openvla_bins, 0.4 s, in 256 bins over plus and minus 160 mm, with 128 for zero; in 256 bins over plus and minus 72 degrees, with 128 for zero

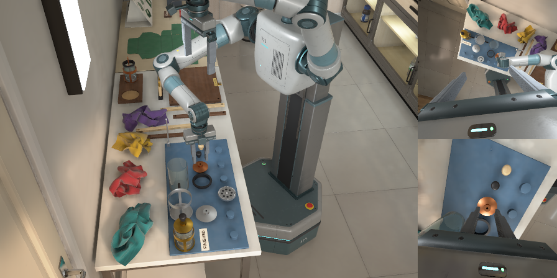R -38 87 1861, 1 74 67, 96 -20 21, 44. L -31 -255 1378, 1 74 67, -56 -55 62, 128. Base. Camera 1377, -1 -74 -67

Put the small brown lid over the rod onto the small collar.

128 128 130 128 128 128 87 128 128 128 128 128 128 255 128 128 128
